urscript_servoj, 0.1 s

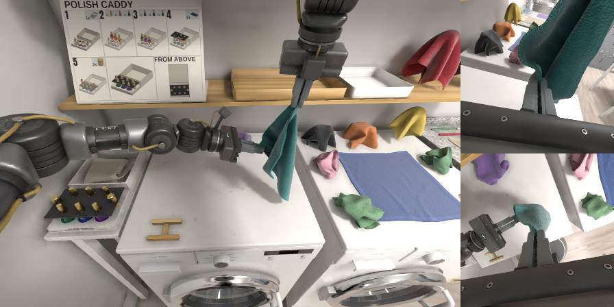R joints 145 16 -126 94 -67 42 -6, 539 -181 355, 16 -1 -99, -21 -98 -2, 3. L joints 89 19 -103 90 -5 15 -95, 572 -114 187, 5 -95 -30, -100 -5 1, 3. Torso joints 703. Base. Head -3 41. Camera 134 -4 557, 75 -4 -66, -5 -100 0
servoj([2.5366, 0.2730, -2.2047, 1.6371, -1.1712, 0.7362, -0.1037]) # right
rq_move(248) # right
servoj([1.5587, 0.3391, -1.7933, 1.5792, -0.0950, 0.2654, -1.6604]) # left
rq_move(249) # left
set_torso([0.703])
set_base([0.000, 0.000, 0.0000])
set_head([-0.0520, 0.7205])

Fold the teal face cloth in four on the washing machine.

servoj([2.5278, 0.2821, -2.2080, 1.6340, -1.1288, 0.7282, -0.2277]) # right
rq_move(253) # right
servoj([1.6301, 0.3648, -1.7981, 1.6120, -0.1697, 0.2700, -1.6063]) # left
rq_move(252) # left
set_base([0.000, 0.000, 0.0001])
set_head([-0.0506, 0.7195])
